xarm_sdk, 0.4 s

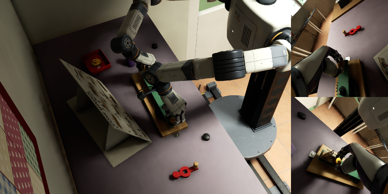R 524 -119 80, 6 13 -99, -99 10 -5, 19, tips 15 28 124, 24 62 125, 6 64 125, -10 40 65, -21 39 58. L 525 157 71, 0 0 -100, 39 -92 0, 19, tips 15 -29 124, 24 -64 126, 6 -63 125, -10 -40 65, -21 -40 58. Base. Camera 866 853 1252, -19 -57 -80, -92 39 -6
right.set_servo_cartesian([523.6, -119.4, 80.4, -177.2, 7.8, -95.5])
right.set_gripper_position(171)
right.move_thumb(15.2, 28.5, 124.0)
right.move_index(23.5, 62.0, 124.9)
right.move_middle(6.3, 63.6, 125.3)
right.move_ring(-9.7, 40.3, 64.5)
right.move_little(-21.2, 38.9, 58.4)
left.set_servo_cartesian([524.7, 156.8, 70.8, 179.9, 0.0, 22.9])
left.set_gripper_position(170)
left.move_thumb(15.3, -29.3, 124.0)
left.move_index(23.7, -64.3, 125.8)
left.move_middle(6.1, -62.6, 124.8)
left.move_ring(-9.8, -40.0, 64.7)
left.move_little(-21.0, -39.6, 58.2)
base.move(0.0, 0.0, 0.0)

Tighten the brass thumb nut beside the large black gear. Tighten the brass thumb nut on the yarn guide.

right.set_servo_cartesian([523.6, -119.3, 80.4, -177.1, 8.0, -142.2])
right.set_gripper_position(32)
right.move_thumb(17.4, 51.2, 117.0)
right.move_index(21.9, 51.9, 121.9)
right.move_middle(5.1, 50.7, 120.4)
right.move_ring(-9.7, 40.2, 60.6)
right.move_little(-20.0, 39.9, 54.2)
left.set_servo_cartesian([525.5, 157.2, 70.4, 180.2, 0.0, -25.0])
left.set_gripper_position(31)
left.move_thumb(17.8, -55.3, 115.0)
left.move_index(21.8, -48.7, 121.3)
left.move_middle(5.9, -50.8, 120.3)
left.move_ring(-9.7, -39.9, 60.4)
left.move_little(-21.0, -39.6, 54.9)
